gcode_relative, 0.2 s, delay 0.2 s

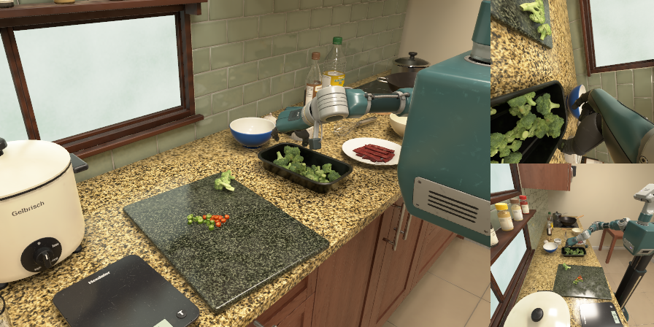R 556 -228 83, 32 -52 -79, 89 45 7, 45, tips 15 6 125, 15 87 125, 7 44 74, -10 41 66, -21 39 59. Camera -75 606 542, 62 -64 -46, -71 -70 1

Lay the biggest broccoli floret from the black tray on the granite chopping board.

G91 G1 X2.5 Y-4.1 Z-4.5 A0.4 B0.6 C0.0 S36.6
M100 (thumb) 0.1 -2.5 0.2
M100 (index) 0.0 0.9 0.2
M100 (middle) 0.0 -0.9 0.5
M100 (ring) 0.0 -1.0 2.0
M100 (little) 1.0 0.0 0.8
